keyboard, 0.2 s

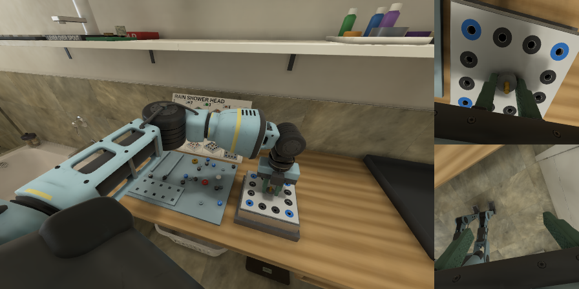R 447 203 -101, 0 100 0, 85 0 -53, 110. L 180 428 325, -1 100 0, 96 1 -29, 30. Base. Head 32 36. Camera 519, 0 59 81, 100 0 0

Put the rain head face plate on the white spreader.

L> f1 x8
